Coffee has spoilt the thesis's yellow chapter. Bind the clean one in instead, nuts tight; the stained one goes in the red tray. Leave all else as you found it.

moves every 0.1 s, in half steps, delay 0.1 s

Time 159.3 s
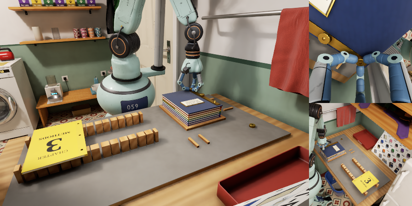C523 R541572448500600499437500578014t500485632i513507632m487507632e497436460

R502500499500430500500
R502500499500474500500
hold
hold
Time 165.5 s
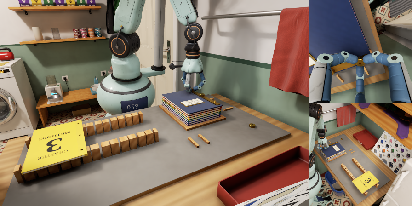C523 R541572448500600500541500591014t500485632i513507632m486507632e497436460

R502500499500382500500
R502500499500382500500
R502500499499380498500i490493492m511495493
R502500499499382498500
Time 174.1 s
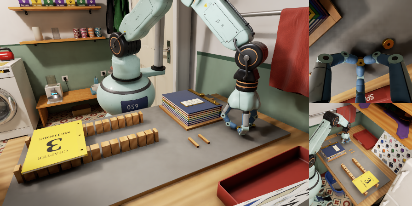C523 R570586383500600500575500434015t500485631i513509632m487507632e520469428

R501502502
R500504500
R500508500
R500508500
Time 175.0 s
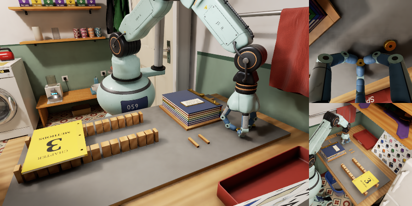C523 R570588383500600500576500434015t500485632i513509632m487507632e520470427

Rt500506496
hold
hold
hold
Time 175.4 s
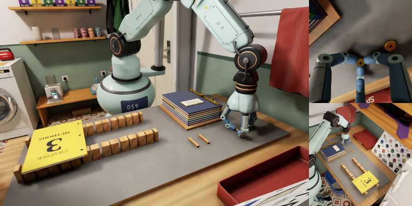C523 R570588383500600500576500434015t500485631i513509632m487507632e520470428

Rt500503498i494497497m505498497
Rt500501500i499500500m501500500
Rt500498500i502501500m498501500
Rt500496500i504502500m497502500
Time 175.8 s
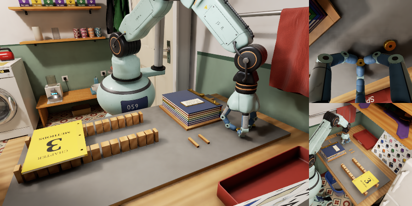C523 R570588383500600500576500434016t500484632i513510632m487508632e520470428

Rt500493501i506503500m494504500
Rt500494500i506502500m493504500
Rt500496501i506502501m493504501
Rt500497501i503500501m497502501
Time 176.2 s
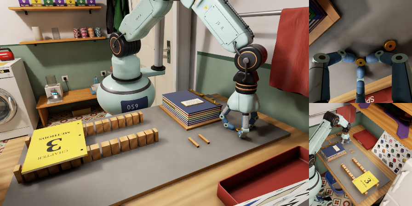C523 R570588383500600500576500434028t500478632i519512632m481511632e520470428

R500492500m499500501
R500474500
R500448500t500501500m501499500
R500424500t500501500i499500500
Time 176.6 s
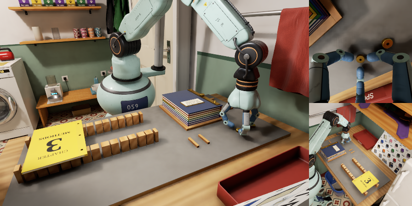C523 R570584383500600500576500434032t500476633i521512633m479512633e519469428

R498410505501506502500
R493416516501520502500
R488434529500542500500
R479464545500574500500
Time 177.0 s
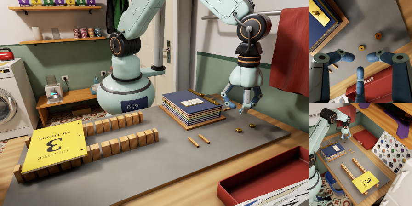C523 R569566385500600500568500427030t500477633i520512633m480511633e514459433

R473488556503596501500
R471498559503604501500
R470500561500606500500
R469500564500608500500
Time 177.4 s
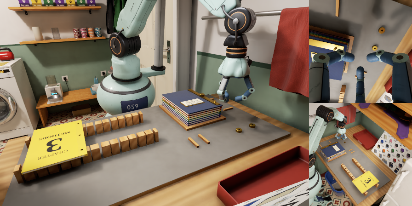C523 R564564398500600500503500400030t500477633i520512633m480511633e509451440

R469500564503604501500
R469500564503606501500
R471500563500606500500
R469500564500606500500
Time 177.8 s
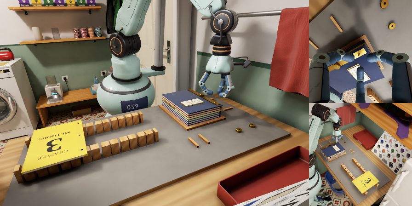C523 R557564412500600500431500428030t500477633i520512633m480511633e504444447

R470500561503604501500
R472500560503602501500
R476500553501588502500
R481498540500566500500
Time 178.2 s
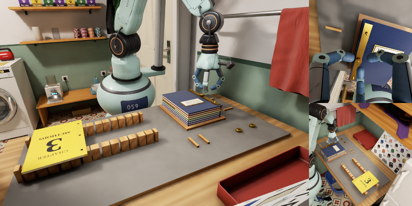C523 R551564425500600500400500495030t500477633i520512633m480511633e499439453

R488500524500542500500
R495500510502518499500
hold
hold
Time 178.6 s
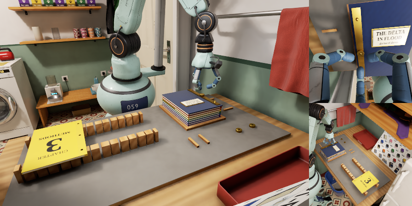C523 R549564429501600500402501521030t500477633i520512633m480511633e496437456

R499514498
R499528498
R502532499
R502526499
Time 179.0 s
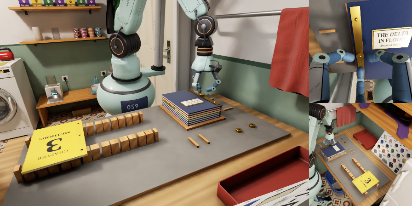C523 R549567429500600500402500520030t500477633i520512633m480511633e498438455

R500524500
R500520500
hold
hold
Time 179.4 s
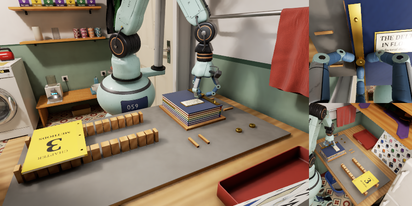C523 R549572429500600500402500520030t500477633i520512633m480511633e502440453

R500500500
Rt500505500i496497500m504498500
hold
Ri496497500m504498500
Rt500504500i495497500m504498500
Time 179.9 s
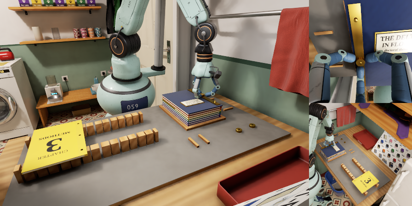C523 R549572429501600500402500520024t500480633i517510633m482510633e502441453

Rt500504500i495497500m504498500
Rt500504500i495497500m504498500
Rt500500499i499499499m501499499
Rt500505496i491495493m508495494
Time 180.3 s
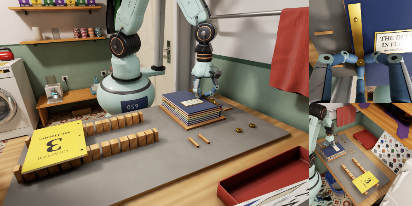C523 R549572429501600500402500520017t500484634i514508634m485508633e502441453

Rt500511491i484491486m516491487
Rt500515489i479488481m520489483
hold
hold
R500498500500474500500
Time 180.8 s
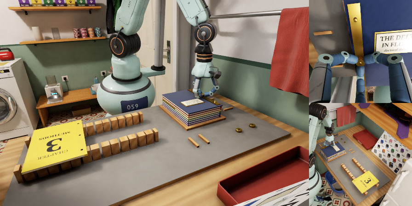C523 R549572429500600500402500520015t500485632i513508633m486508632e502441453

R500498500500426500500i480487481
R500498500500392500500m520490484
R500498500500382500500i484486484
R500498500500380500500
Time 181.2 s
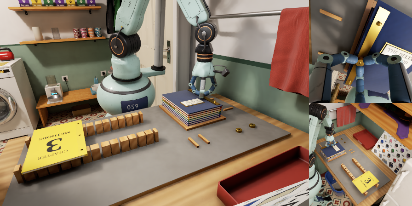C523 R549572429500600500407500464014t500485632i511509632m485506632e502441453

R500498500499380498500
R500498500499382498500i484485484m521492484
R500498500500380500500
R500498500500378500500
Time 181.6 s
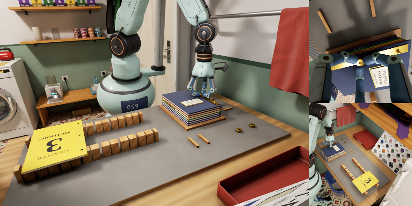C523 R549572429500600500470500405014t500485632i511509632m486507632e502441453

R500498500500380500500
R500498500500380500500
R500500500500380500500
R499498498500380500500
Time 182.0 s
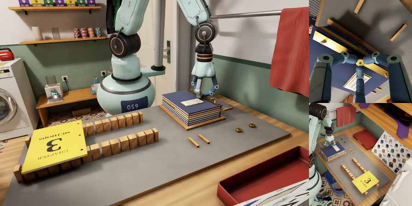C523 R549572429500600500556500417014t500485632i512508632m486507632e502441453

R499498498500380500500
R500498500500382500500i483485483
R499498498500382500500
R499498498500382500500
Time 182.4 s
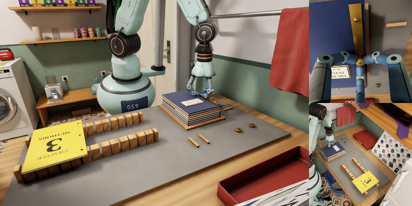C523 R549572429500600500600500491014t500485632i512508632m487507632e502441453

R499498498500380500500
R499498498500382500500
R499498498500380500500
R501498497499382498500
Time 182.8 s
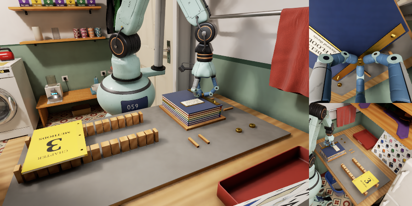C523 R549572429500600500569500572014t500485632i512508632m487507632e502441453

R501498497499382498500
R501498497498380501500
R502498499498380501500
R502498499499380498500
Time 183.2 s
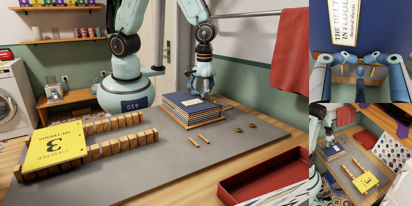C523 R549572429500600500487500599014t500485632i512508632m487507632e502441453

R501498497499380498500
R501498497500410500500
R502498499500456500500i483484483
hold
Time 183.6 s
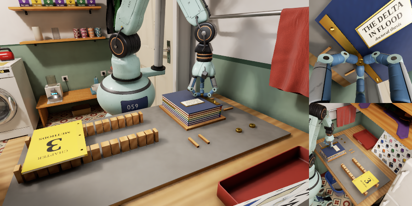C523 R549572429500600500423500564014t500485632i512508632m487507632e502440453

hold
Rt500511493i486489488m516494489
R502498499500498500500t500504498i495495497m506498497
R502496499500506500500t500499500i501500500m499500500
R502496499500548500500t500497500i503502500m497501500
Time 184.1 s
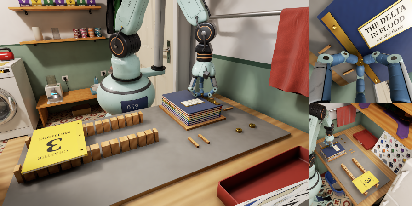C523 R549572429500600500422500562014t500485632i512508633m487507632e502440453

R502498499500592500500t500495499i504502499m496502499
R500500500500614500500
R500500500500618500500t500498500
R500500500500618500500i501501500
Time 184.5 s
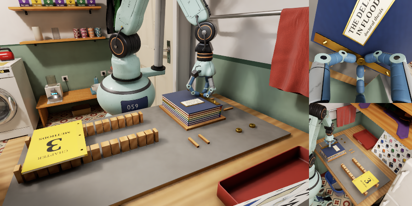C523 R549572429500600500469500595023t500480632i516510632m483509632e502440453

R500500500500620500500m500501501
R500500500500620500500
R500500500500620500500
R500500500502620499500
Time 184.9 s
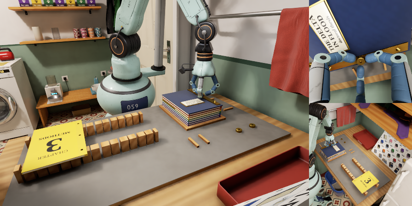C523 R549572429500600499554500584025t500480632i517510632m482510633e502440453

R500500500502620499500
R500500500500620500500
R500500500501620502500
R500500500500620500500
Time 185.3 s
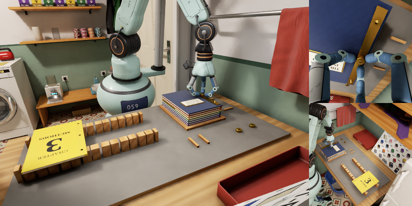C523 R549572429500600500599500511025t500480632i517510632m483511633e502440453

R500500500500620500500
R498500501502618499500
R500500500502618499500
R500500500500618500500
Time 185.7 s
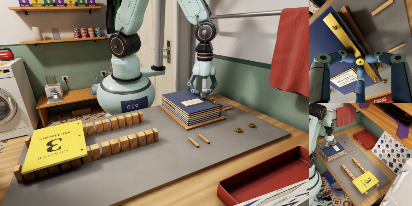C523 R549572429500600500571500429025t500480632i517510632m483511633e502440453

R500500500500620500500
R500500500500620500500
R500500500500620500500
R500500500500616500500
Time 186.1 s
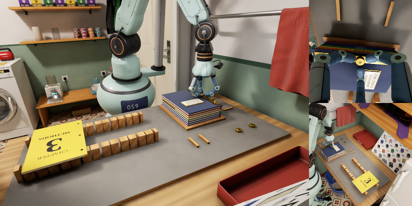C523 R549572429500600500488500401025t500480632i517510632m483511633e502440453

R500500500500620500500
R500500500500620500500
R500500500500618500500
R500502500500618500500
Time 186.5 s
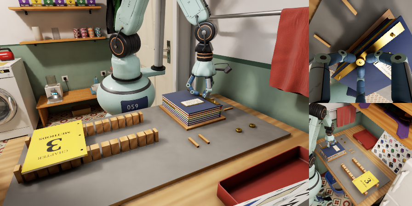C523 R549572429500600500416500446025t500480632i517510632m483511633e502440453

R500502500500610500500t500505500i496497500m504497500
R500502500500570500500
R500500500500524500500m504497499
Rt500504500i496498500m500500499
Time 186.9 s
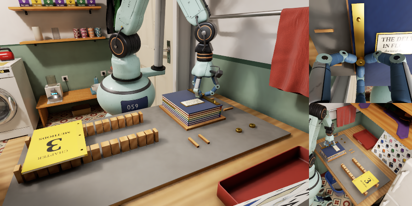C523 R549572429500600500402500517019t500483632i515509632m485509633e502440453

R500500500t500501499i497498498m504498498
Rt500506496i491495493m510494493
Rt500507494i488493491m513492491
Ri489494492
R500500500500492500500m511493492
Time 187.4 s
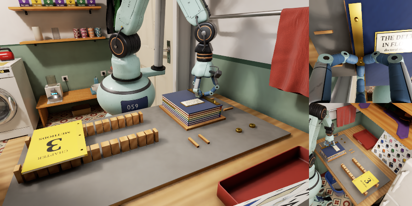C523 R549572429500600500402500519014t500485632i513507632m487508632e502440453

R500500500500450500500
R500500500500406500500
R500500500500388500500
R500500500500382500500t500508495i490493492m513494491
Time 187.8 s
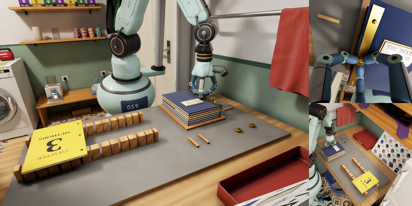C523 R549572429500600500404500473014t500485631i512508632m486507632e502440453

R500500500500380500500t500509494i488492491m514493490
R500498500500382500500t500510493i487491489m516493488
R500498500500382500500t500511493i486491489m517492488
R500498500500380500500
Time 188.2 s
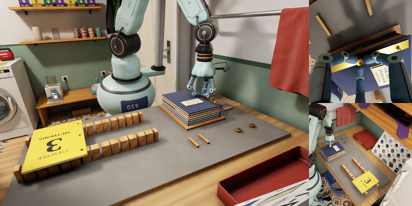C523 R549572429500600500461500408014t500485631i513507632m486507632e502441453

R500498500500380500500m516492488
R500500500500380500500
R500500500500382500500
R500498500500382500500
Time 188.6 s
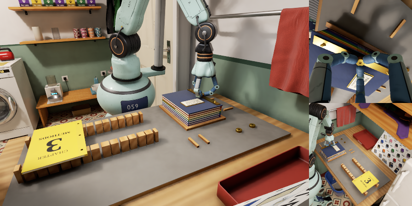C523 R549572429500600500547500412014t500485631i513507632m487507632e502440453

R499498498500380500500
R499500498500382500500
R502500499500382500500
R502498499500380500500
